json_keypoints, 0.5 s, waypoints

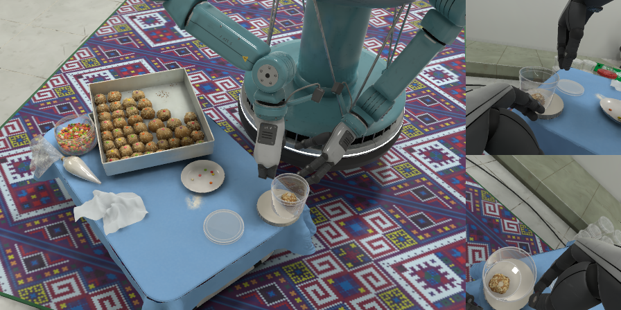R 425 -55 110, -28 6 -96, 96 -2 -29, 0, tips 15 39 124, 16 57 125, 7 44 71. L 318 -11 39, 12 -76 -63, -99 -16 1, 92, tips 15 6 125, 21 -101 125, 4 -100 125. Camera 1102 39 851, -67 -18 -72, -28 96 2
{"right": {"points": [459.1, -62.4, 225.2, 415.4, -55.2, 113.2, 434.5, -55.5, 107.5], "thumb": [14.8, 38.9, 124.0], "index": [16.0, 56.6, 125.1], "middle": [6.5, 43.7, 70.8]}, "left": {"points": [304.0, 80.6, 115.0, 262.8, -19.8, 39.1, 373.5, -2.3, 38.5], "thumb": [15.4, 6.5, 124.6], "index": [21.3, -100.8, 125.2], "middle": [3.7, -100.3, 125.4]}}

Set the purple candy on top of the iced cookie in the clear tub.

{"right": {"points": [455.6, -38.0, 224.1, 414.7, -43.5, 110.9, 434.0, -37.1, 105.6], "thumb": [14.9, 40.4, 124.0], "index": [15.9, 55.1, 124.6], "middle": [6.5, 43.6, 70.6]}, "left": {"points": [304.4, 80.7, 114.7, 263.0, -19.7, 39.1, 373.4, -2.5, 38.4], "thumb": [15.4, 6.4, 124.6], "index": [21.2, -100.2, 125.3], "middle": [3.8, -100.0, 125.4]}}
